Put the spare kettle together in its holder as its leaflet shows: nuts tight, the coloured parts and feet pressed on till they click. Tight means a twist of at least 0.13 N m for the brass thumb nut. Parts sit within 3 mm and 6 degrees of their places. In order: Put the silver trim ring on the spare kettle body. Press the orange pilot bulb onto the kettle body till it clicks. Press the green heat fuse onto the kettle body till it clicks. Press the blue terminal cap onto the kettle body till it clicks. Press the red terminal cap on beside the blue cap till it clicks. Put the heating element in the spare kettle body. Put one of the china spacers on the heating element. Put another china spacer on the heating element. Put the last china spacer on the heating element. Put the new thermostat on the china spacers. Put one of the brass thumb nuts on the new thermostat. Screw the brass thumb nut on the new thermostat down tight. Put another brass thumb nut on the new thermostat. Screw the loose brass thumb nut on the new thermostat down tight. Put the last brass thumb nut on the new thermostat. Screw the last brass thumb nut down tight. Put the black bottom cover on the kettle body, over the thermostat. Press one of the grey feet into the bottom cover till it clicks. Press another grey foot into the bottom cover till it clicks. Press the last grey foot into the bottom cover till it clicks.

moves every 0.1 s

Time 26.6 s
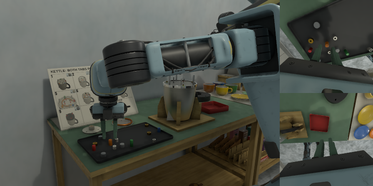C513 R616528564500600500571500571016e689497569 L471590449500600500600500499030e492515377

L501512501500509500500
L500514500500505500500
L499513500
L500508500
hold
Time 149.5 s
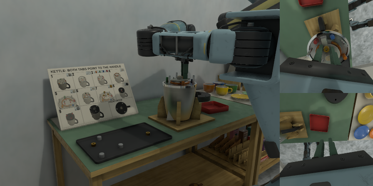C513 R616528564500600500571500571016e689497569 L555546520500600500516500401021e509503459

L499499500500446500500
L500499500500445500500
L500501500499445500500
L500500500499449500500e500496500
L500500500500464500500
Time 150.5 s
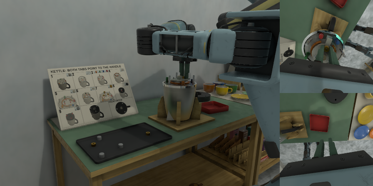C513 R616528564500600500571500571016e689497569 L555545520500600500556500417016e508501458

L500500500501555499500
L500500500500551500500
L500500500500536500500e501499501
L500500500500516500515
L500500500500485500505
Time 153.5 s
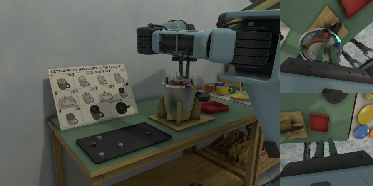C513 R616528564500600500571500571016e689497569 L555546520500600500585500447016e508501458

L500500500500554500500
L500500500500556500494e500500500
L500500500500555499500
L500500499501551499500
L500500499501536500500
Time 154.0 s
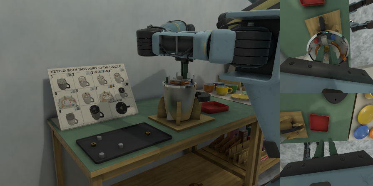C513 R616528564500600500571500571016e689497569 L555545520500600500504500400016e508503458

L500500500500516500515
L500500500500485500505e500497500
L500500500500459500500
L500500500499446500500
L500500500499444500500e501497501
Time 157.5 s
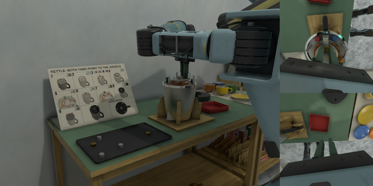C513 R616528564500600500571500571016e689497569 L555546520500600500519500402016e508503458

L500500500500536500500e500499500
L500500500500516500515
L500500499500485500505
L500500500500458500500
L500500500500446500500e500497500
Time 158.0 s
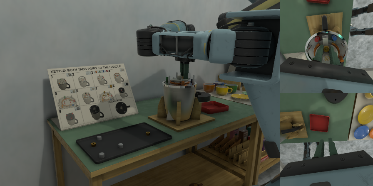C513 R616528563500600500571500571016e689497569 L555546520500600500526500403021e508503458

L500500500500444500500
L500500500499445500500
L500500500499449500500
L500500500499464500500e501496501
L500500500500485500491
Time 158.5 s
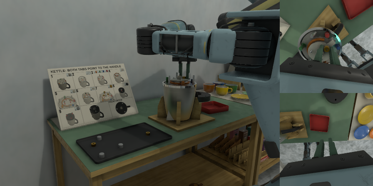C513 R616528564500600500571500571016e689497569 L555546520500600500593500464021e508501458

L500500500500515500500
L500500500501542500500
L500500500501554500500
L500500500500555500493e500500500
L500500500500554500504
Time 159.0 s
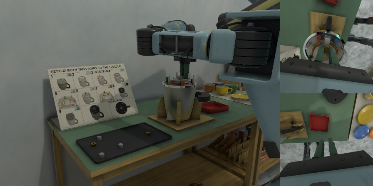C513 R616528564500600500571500571016e689497569 L555546520500600500538500408017e508502458

L500500500500551500500
L500500500500536500500
L500500499500516499515
L500500499500485500504
L500500500500459500500e499496498
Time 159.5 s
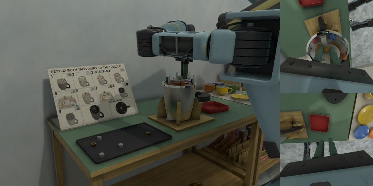C513 R616528563500600500571500571016e689497569 L555546520500600500516500401021e508503459

L500500501500447500500
L499500500500444500500
L500501500499445500500e499498499
L500500500499449500500
L500500500499464500500
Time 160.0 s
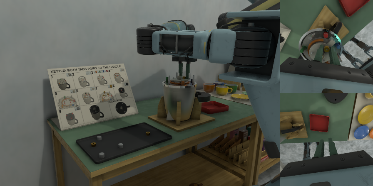C513 R616528564500600500571500571016e689497569 L555546520500600500591500458021e508501458

L500500499500484500491
L500500500500515500500
L500500500500542500500
L500500500500554500500e500500500
L500500500501555500500
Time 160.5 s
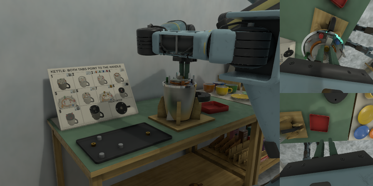C513 R616528564500600500571500571016e689497569 L555546520500600500565500424016e508502458

L500500500501555499495
L500500500500552499500
L500500500500536500500e501499501
L500500499500516500515
L500500499500485500505
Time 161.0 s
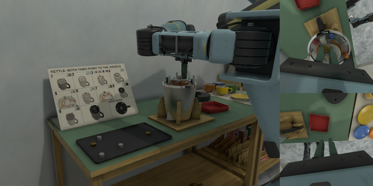C513 R616528564500600500571500571016e689497569 L555546520500600500497500400016e508502458

L501500499500458500500
L500500500499446500500e501497501
L500500501499445500500
L500500501499446500500
L500500500500449500500
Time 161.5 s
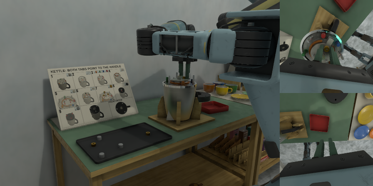C513 R616528564500600500571500571016e689497569 L555546520500600500583500444021e508502458

L500500500500463500500e500496500
L500500500500484500491
L500500499500515500500
L500500499500542500500
L500500500500554500500
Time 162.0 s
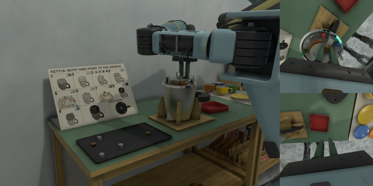C513 R616528564500600500571500571016e689497569 L555546520500600500572500431017e508502458

L500500500500556500500e500501500
L500500500500555499493
L500500500500552499504
L500500499501537500500
L500500499501516500515
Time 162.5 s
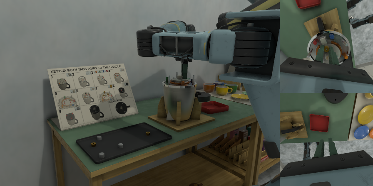C513 R616528564500600500571500571016e689497569 L555546520500600500497500400024e509503459

L500500499500485500504e499497498
L500500500499458500500
L500500501499446500500
L500501501500444500500e499498499
L500500500500445500500
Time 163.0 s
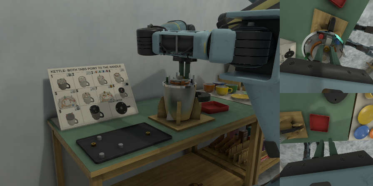C513 R616528564500600500571500571016e689497569 L555546520500600500563500422021e508502458

L500500499499449500500
L500500500499464500500
L500500500500480500500
L500500500500492500500
L500500500500498500500
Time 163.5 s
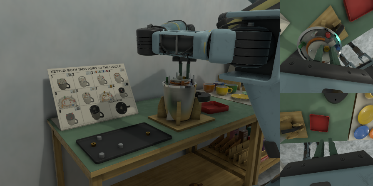C513 R616528564500600500571500571016e689497569 L555546520500600500595500468021e508502458

hold
hold
L500500500500524500491e501497501
L500500500500547500500
L500500500501555500500
L500500500501555499500
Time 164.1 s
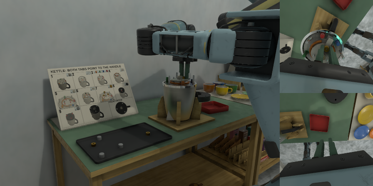C513 R616528564500600500571500571016e689497569 L555546520500600500565500424016e508502458

L500500500500555499500e500500500
L500500500500551500495
L500500499501537500500
L500500499500516500515
L500500500500485500505
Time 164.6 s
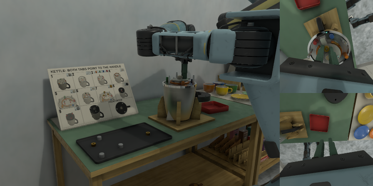C513 R616528564500600500571500571016e689497569 L555546520500600500497500400016e508503459

L500500500500459500500
L500500500500446500500e500496500
L500500500499444500500
L500500500499448500500
L500500500499455500500
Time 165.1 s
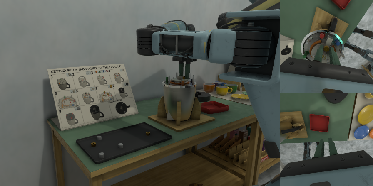C513 R616528564500600500571500571016e689497569 L555546520500600500576500435021e508502458

L500500500500472500500
hold
hold
hold
L500500500500505500489e501496501
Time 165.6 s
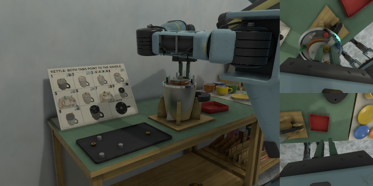C513 R616528564500600500571500571016e689497569 L555546520500600500590500455021e508502458

L500500500500511500500
L500500500500520500500
L500500500500528500500
L500500500500532500500
L500500500500532500500
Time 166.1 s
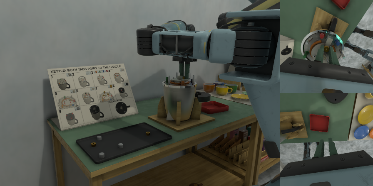C513 R616528564500600500571500571016e689497569 L555546520500600500565500424017e508502458

L500500500500532500500
L500500500501532500500e499499499
L500500500501531499500
L500500500500526500515
L500500499500499500504
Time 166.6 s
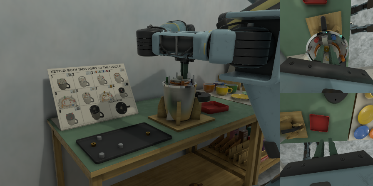C513 R616528564500600500571500571016e689497569 L555546520500600500514500401022e508503459

L500500500500470500500
L500500500499457500500e501496501
L500500500499455500500
L500500500500457500500
L500500500500460500500
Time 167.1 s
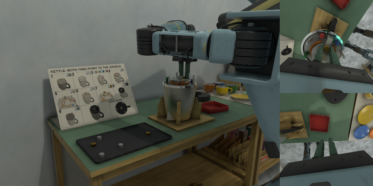C513 R616528564500600500571500571016e689497569 L555546520500600500575500433021e508502458

L500500500500473500500
L500500500500487500489
L500500500500500500500
L500500500500510500500
L500500500500520500500e501497501
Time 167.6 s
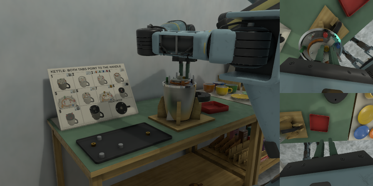C513 R616528564500600500571500571016e689497569 L555546520500600501586500449017e508502458

L500500500500528500500
L500500500500532500500
L500500500500531500500
L500500500500523500500
L500500500500515500500
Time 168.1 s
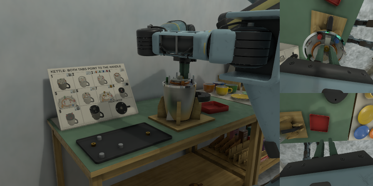C513 R616528564500600500571500571016e689497569 L555546520500600500553500415017e508502459

L500500500500512500500
L500500500500511500500
L500500499500510500500
L500500499500512499500
L501500500500519499500e500498500
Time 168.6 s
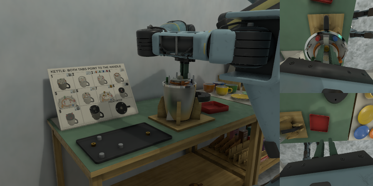C513 R616528564500600500571500571016e689497569 L555546520500600500533500406017e508503458

L501500500500522500515
L501500499500499500505
L501500499500472500500
L500500500500469500500
L499500501499479500500
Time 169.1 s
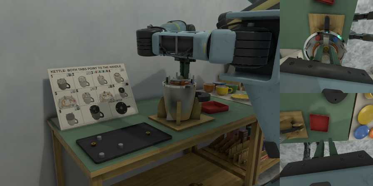C513 R616528563500600500571500571016e689497569 L555546520500600501542500409021e508503458

L499500501499484500500
L500500500500485500500
L500500499500486500500e499495498
L500500500500484500500
L500500500500474500500
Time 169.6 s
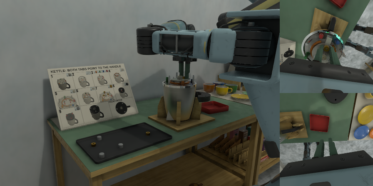C513 R616528563500600500571500571016e689497569 L555545520500600500567500426021e508501458

L500501500499466500500
L500500500499474500500
L501500500500487500489
L500500500500500500500
L500500500500509500500
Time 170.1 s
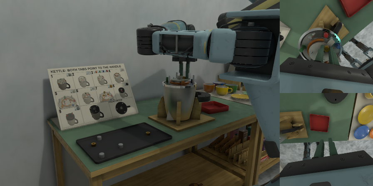C513 R616528563500600500571500571016e689497569 L555546520500600500588500453017e508502458

L500500500500520500500
L500500500501528500500
L500500500501532500492
L500500500500531500500e500498500
L500500500500493500500
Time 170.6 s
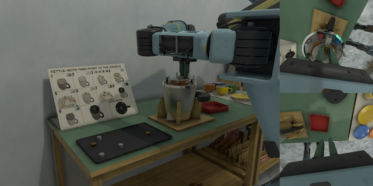C513 R616528564500600500571500571016e689497569 L555546520500600500557500418016e508502458

hold
hold
hold
hold
L500500500500499500515
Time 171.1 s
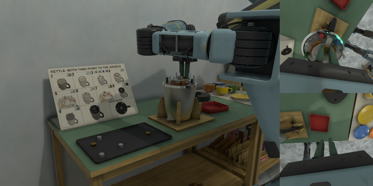C513 R616528564500600500571500571016e689497569 L555546520500600501569500428016e508502458

L500500500500499500508
hold
hold
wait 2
L500489500
L498478499
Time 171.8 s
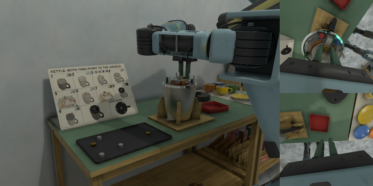C513 R616528564500600500571500571016e689497569 L555544520500600501570500429024e508501458

L491473490499495500500
L481475479499490500500
L471484469500485500500e476483464
L465495463500483500510e473487456
L464503460499482499500e474496453
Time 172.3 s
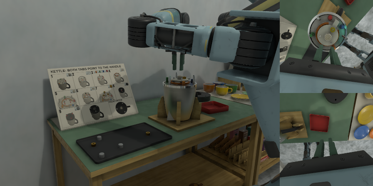C513 R616528564500600500571500571016e689497569 L543534508500600501583501444028e499494445

L466510461499482499500
L467518463499482500500
L470528466499484500500
L474536471499487500500
L477541475499488501500
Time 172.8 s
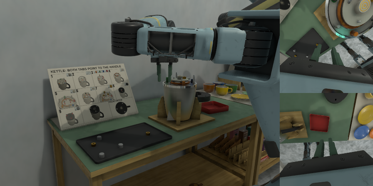C513 R616528563500600500571500571016e689497569 L526546490501600500596499472034e489501421

L479544476500489501500
L480545477500490500500e496519469
L480545476500490500500
L480543477500490501500
L482542479500490501500
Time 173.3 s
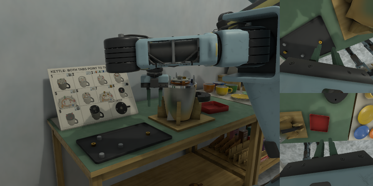C513 R616528563500600500571500571016e689497569 L516568478500600500599500490034e487512404

L485540482499492500500
L490532488499495500500
L495523495
L499512499
hold
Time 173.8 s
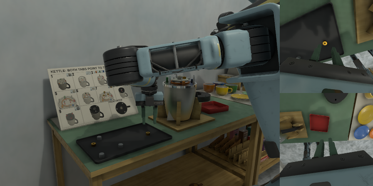C513 R616528564500600500571500571016e689497569 L510585472500600500600500500034e488518399

L500500500
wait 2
L498508499
L496516498e501504500
L496520498e501504500
L498518499
